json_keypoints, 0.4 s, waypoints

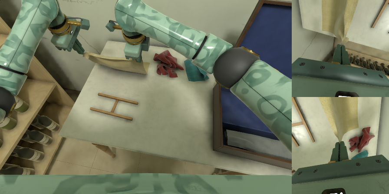R 558 29 173, 25 -6 -97, 94 -21 26, 2. L 605 272 173, 26 -6 -96, -94 21 -26, 1. Base. Head 0 58. Camera 133 0 565, 53 0 -85, 0 -100 0
{"right": {"points": [527.9, 35.3, 289.0, 547.7, 30.9, 170.2, 568.4, 26.2, 175.9]}, "left": {"points": [574.4, 278.4, 288.9, 595.3, 273.8, 170.4, 615.2, 269.3, 176.0]}, "base": [0.0, 0.0, 0.000], "head": [0.001, 1.013]}

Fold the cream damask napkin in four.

{"right": {"points": [520.4, 36.7, 334.8, 550.9, 30.1, 218.3, 572.3, 25.2, 226.5]}, "left": {"points": [566.1, 279.4, 334.2, 598.0, 272.3, 218.2, 618.3, 267.7, 226.2]}, "base": [0.0, -0.1, 0.000]}
